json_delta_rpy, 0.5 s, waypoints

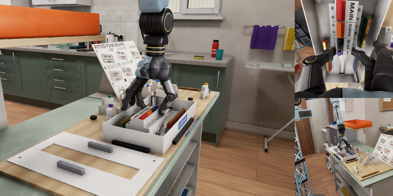R 510 -202 88, 1 -1 -100, 88 -48 2, 40, tips 0 -33 175, 30 95 176, 0 30 178, -30 96 176. Camera 584 564 352, -7 -96 -29, -100 7 2

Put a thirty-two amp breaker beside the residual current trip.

{"arm": {"position": {"x": -0.5, "y": -34.5, "z": 31.6}, "rotation": {"roll": 0.0, "pitch": -0.1, "yaw": -0.5}, "grip": 0.32, "thumb": {"thumb_x": 0.0, "thumb_y": -5.3, "thumb_z": -0.4}, "index": {"index_x": 0.0, "index_y": 2.0, "index_z": -1.0}, "middle": {"middle_x": 0.0, "middle_y": 6.3, "middle_z": -0.1}, "ring": {"ring_x": 0.0, "ring_y": 2.0, "ring_z": -1.0}}}
